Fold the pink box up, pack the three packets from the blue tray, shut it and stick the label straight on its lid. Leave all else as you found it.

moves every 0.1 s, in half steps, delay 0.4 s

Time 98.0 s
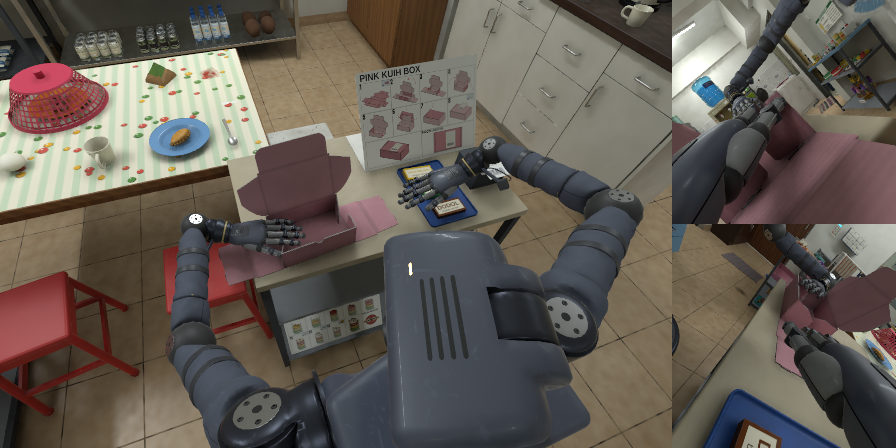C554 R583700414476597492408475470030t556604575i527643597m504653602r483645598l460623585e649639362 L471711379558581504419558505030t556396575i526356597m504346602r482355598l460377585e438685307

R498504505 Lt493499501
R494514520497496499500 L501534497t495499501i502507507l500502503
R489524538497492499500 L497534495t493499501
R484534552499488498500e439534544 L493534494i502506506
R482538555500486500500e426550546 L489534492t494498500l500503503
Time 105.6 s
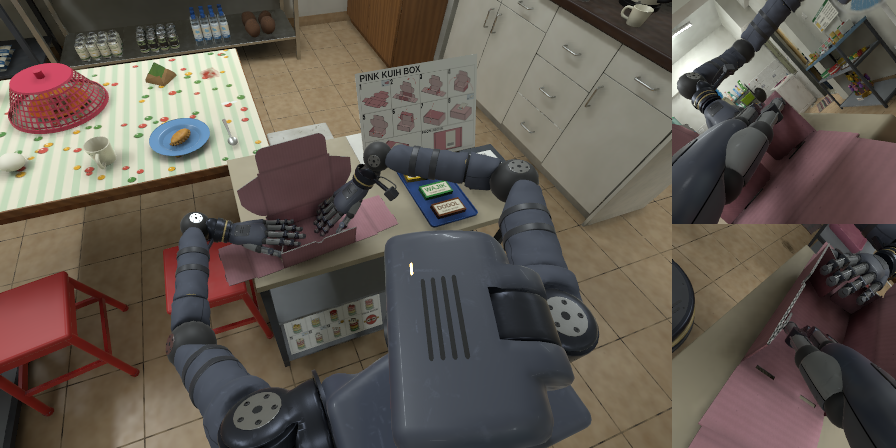C554 R524704403518598509411520459029t556604574i527643597m505653602r483645597l460623585e606639382 L470711380557582505418557506029t556396574i526359599m504346602r482355598l460375583e438685307

R518442509498500501500t501500500 Lt497499501l499499496
R531442514497500504500 Lt496499501l499499497
R548450522496502506500t499500500e548480489 Lt495499501l500500498
R566464528495504509500e562484482 Lt493498501i501506507l500500498
R584488533493506512500 Lt495499500l500500498
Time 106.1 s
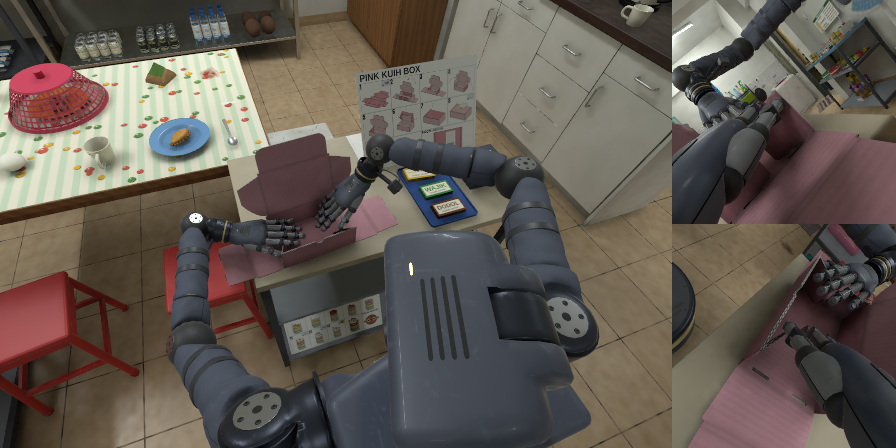C554 R525696403518598509411520459029t556604574i527643597m505653602r483645597l460623585e607636382 L470711380558582505418557506030t555396574i527355595m504346602r482355598l459373579e438685308

R592510536491508518500 Lt498500500i501506508l500501499
R594522540490506520500 Li501507508l500501499
R594532540489502523500 L503542496l500501500
R588542542487498524500e542534476 L498538496t499500501i501507508l500501500
R583552545488496526500e524534484 L494536496i502508509l500501500
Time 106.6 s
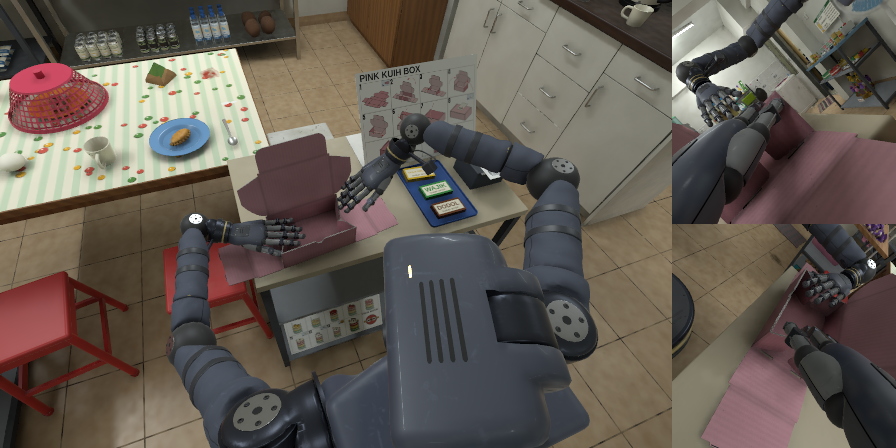C554 R545686410507600504408508462029t555604574i527643597m505653602r483645597l460623585e627635376 L470711380558581505418558506030t555396574i526355595m504346602r482355598l459371577e438686307

R579556545488494526500e505538496 L490534494l499501499
R573558543491494522500e492538502 L488534493t496499500l499501499
R562560537493496514500 L485534492l499501499
R546560527496498506500 L482534491t497499500l500501499
R526556517 L480536490t500499500l500501499
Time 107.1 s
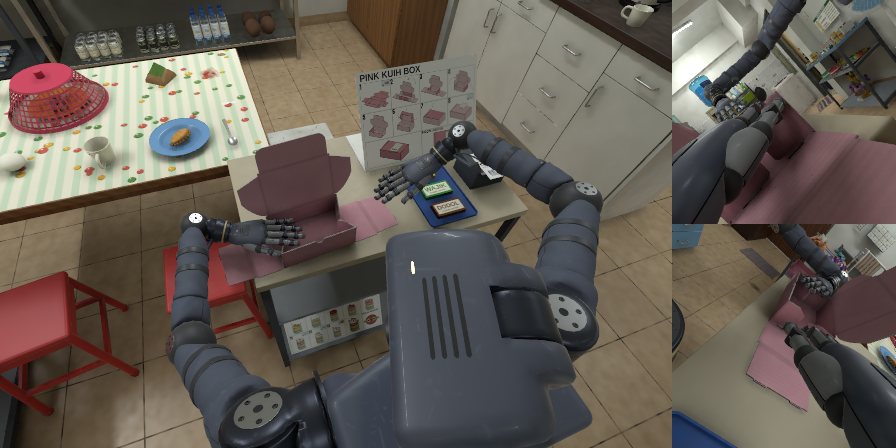C554 R569697420483598492410481461029t555604574i527643597m505653602r483645597l460623585e637645370 L470711379557582504418557505031t555396575i527355596m504346602r482355598l459372578e437685307

R510552511 L480536490t501500500l500501499
R499550507 L482536491t503500500l500501499
R495540504 L486536493i501511512l500500498
R496522502 L491536495i501512513l500500498
R497508504 Lt501500500l499500497
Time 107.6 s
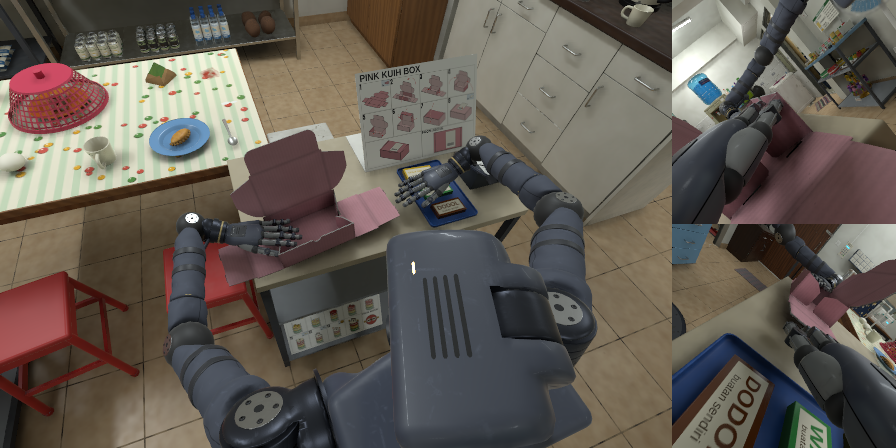C554 R581712425475596489412473460029t555604574i527643597m505653602r483645597l460623585e632654372 L467711378557582503418556504030t553395575i527354594m504346602r482355598l459373579e436684306

Li501512513
Lt501500500l499500498
Li502513514l500504503
Lt501500500i502514515l500503504
R498500501 Li501515516
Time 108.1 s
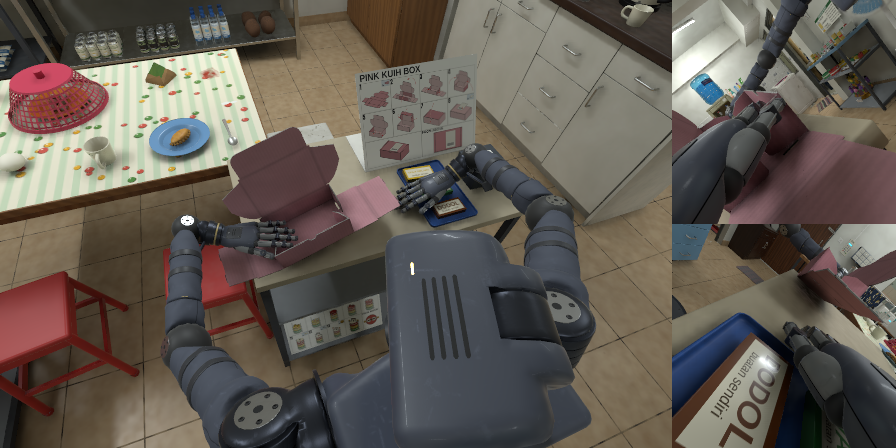C554 R580717425476596489412473460029t555604574i527643597m505653602r483645597l460623585e630656372 L466711377557582503418557504031t556396575i526354594m504346602r482355598l459372578e436684306

Li501515515l500501502
Lt501500500i501516516l500501503
R496502502 Lt499499500
Li501515515l501501503
Lt501500500i501515515
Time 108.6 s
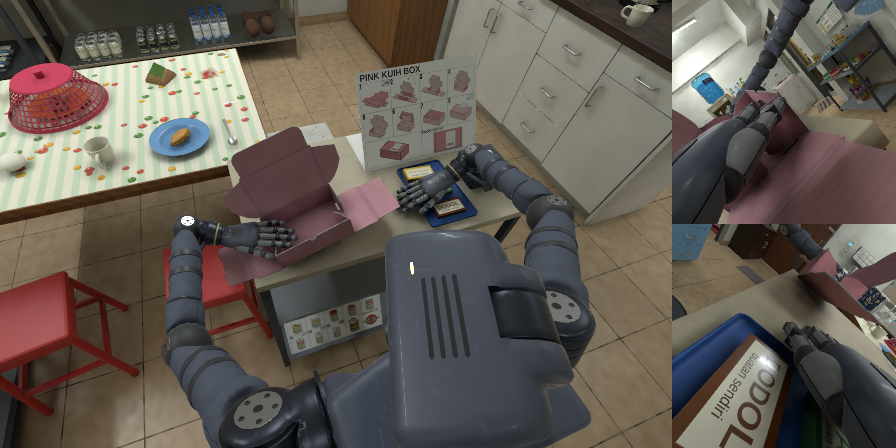C554 R580717425476596489412474460029t555604574i527643597m505653602r483645597l460623585e631656372 L466711377558582502418558503031t557397574i527355594m504346602r482355598l459375580e436684306

R487504500 Lt499500500i500516515l500502503
R472504493 Ll500503504
R464504488 L500534500t501500500
R464502488e503496501 L504534500t498499500i500516515l500502502
R464502490e501494502 L508534503l499502502
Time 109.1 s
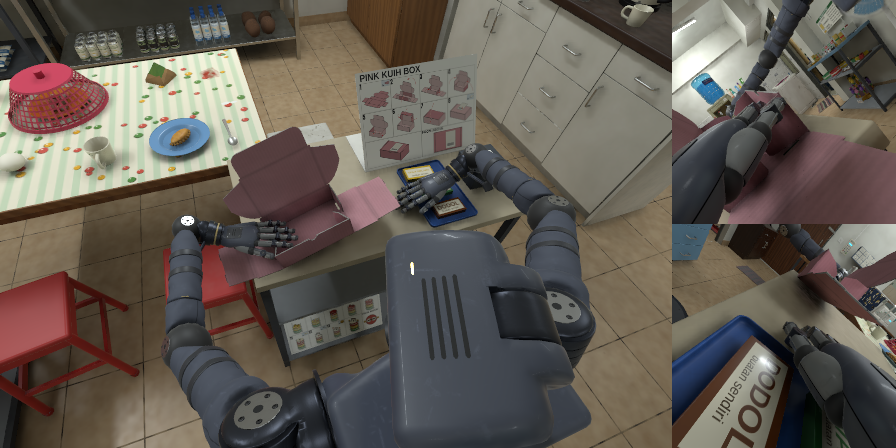C554 R580717424476596489412473460029t555604574i527643597m505653602r483645597l460623585e631656372 L466711377558582502418558503031t558397574i527356596m504346602r482355598l460375583e436684306

R467504491e502496499 L508534503
R477504493 L506534504i501514513l500502502
L505536502l500502503
Rm500499501 L505536502i502512512
L505536502i502511511
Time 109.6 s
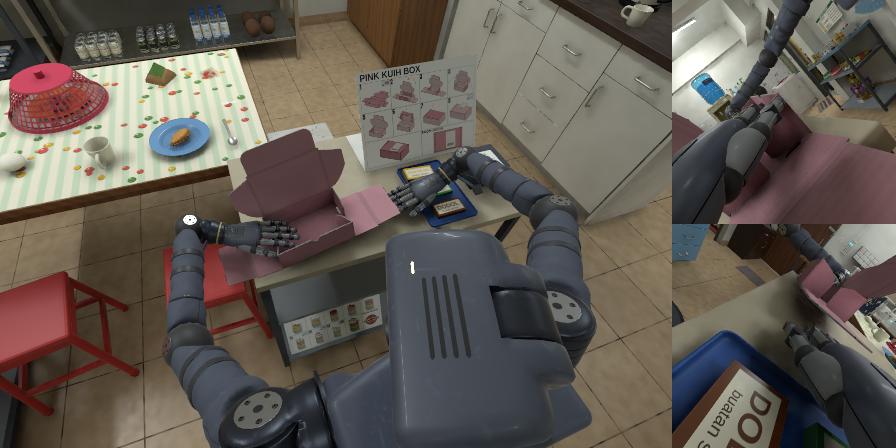C554 R572717421476596489412474460029t555604574i527643597m505653602r483645597l460623585e632655372 L468711378558582503418558503028t555396574i526359599m504346602r482355598l460378585e436684306

L504536500i502510510l499500501
Rm500500501 Ll499500500
L502538499
Rm499501499 Ll499500500
Ri500499501m499502498 Li501511510l499500500
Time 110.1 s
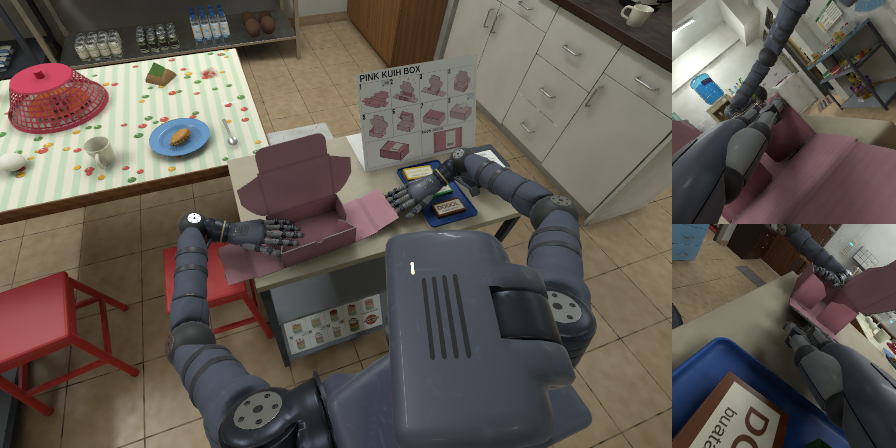C554 R570717420476596489412474460029t555604574i527643597m505652603r483645597l460623585e632655371 L470711379558582503418557504029t555396574i527358599m504346602r482355598l460378587e437685307

Ll499500500
Ri500501500m500501498 Ll500502502
R498504505 Li501508508l501502502
Li501507507
Li501506507
Ri500501499m500501499 Lt501501500i501507507
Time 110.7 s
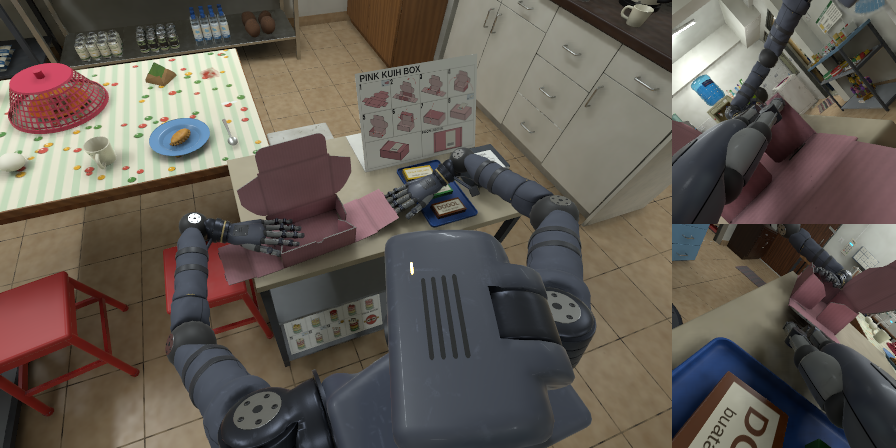C554 R570717420476596489412474460029t555604574i527642597m504654602r483645597l460623585e632655371 L470711379558581503419558504028t555396574i527360600m504346602r482355598l459376584e438685307

Ri500501498
R497496504 L504538498493500503500i501512512
R496478502m500500501 L506540499492500502500t500500501i501513513
R493462499i500501498 L506544499492500502500t499499500i501513513
R486458498i500501498m500501500 L508546498492500502500i501510509
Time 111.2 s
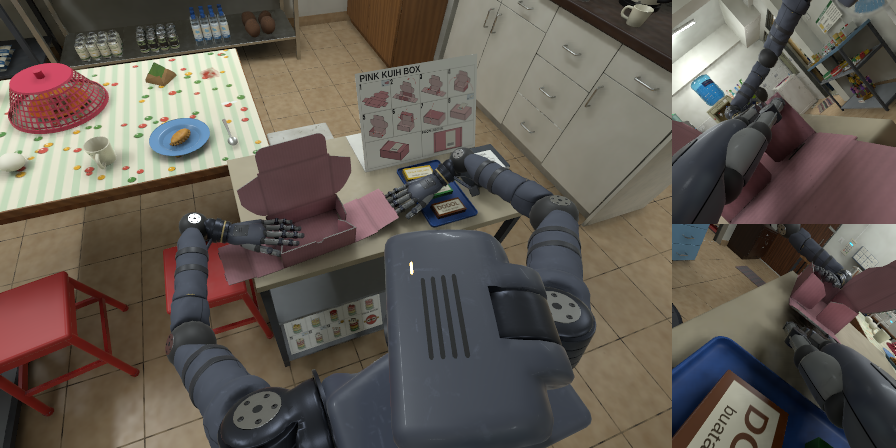C554 R570717420476596489412474460030t555604574i527644596m504653602r483645597l460623585e632655371 L470711379558581503419558504030t555396574i527355595m504346602r482355598l460377585e438685307

R479460497i500501498m500502498 L509548500492500502500i500513512
R473462495m500503496 Li500509508l499501502
R470466492m500502498 Li500513512
R467468491e502480504 L505548497490498507500i500509507
R464470490m500502497 Ll499502502
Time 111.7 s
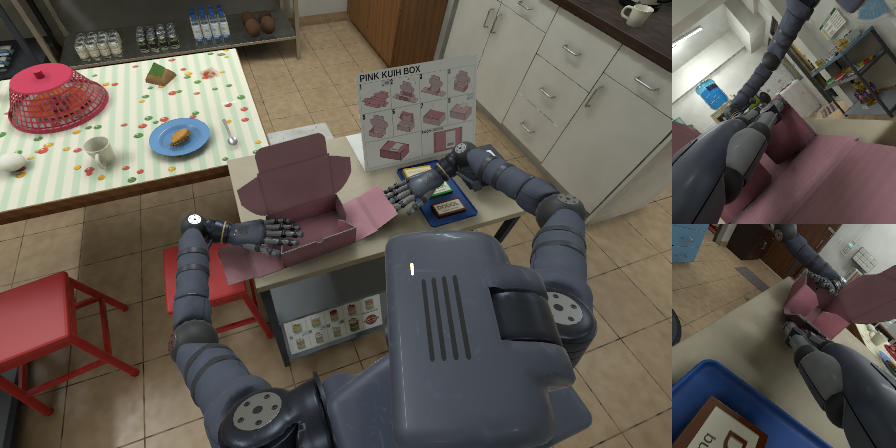C554 R569709419476597489412474460029t555604574i526642599m504653603r483645597l460623585e634652371 L471711379562579502421562504030t556396574i527356597m504346602r482355598l461377585e439685308

R462474489m500502496 Li501507505l500502503
R459476488 Lt500501501i501504502
R457478489m501501497 Li500502501l500503503
R459478488m501500499 Li500502501l500503503
R459480488m500501499 L505544497i500500501l500502502
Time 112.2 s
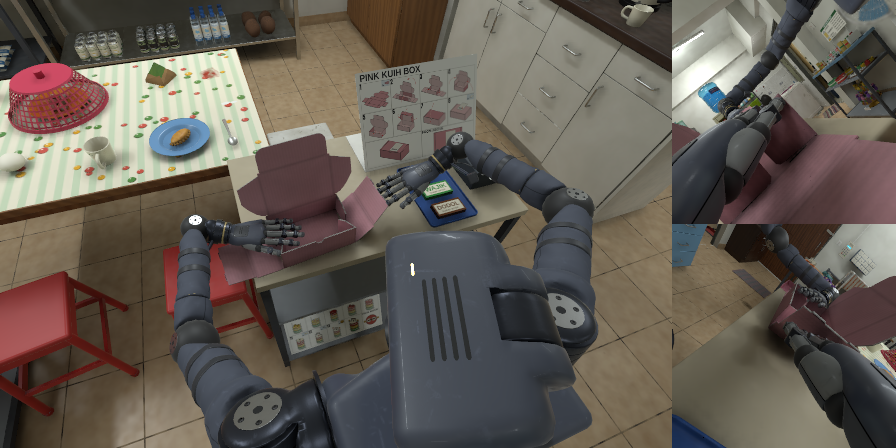C554 R561699416476597489412474460028t555604574i526641600m504653603r483645597l460623585e635648371 L471711379562578504422562506026t556396574i527362602m504346602r482355598l460375583e439686308

R459482488m500501499 Lt499500501i500500501l500504504
R462484489m500501499 Li500500501l500504504
R468490493m500502499e490490507
R481498498 Li500501502l500504504
Rm500501499 Lt499500501l500504505
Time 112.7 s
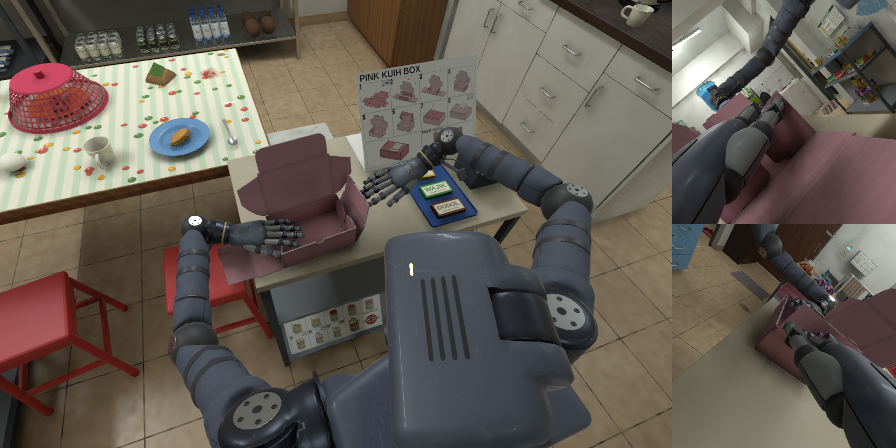C554 R549691410476597489412474460028t555604574i526641600m505652602r483645597l460623585e633645373 L471711380561579505421561506028t556396574i527361600m504346602r482355598l460376583e439686308

Rm500501499
hold
Rm500501500
Lt499500500i500502503l501504505
R497506508
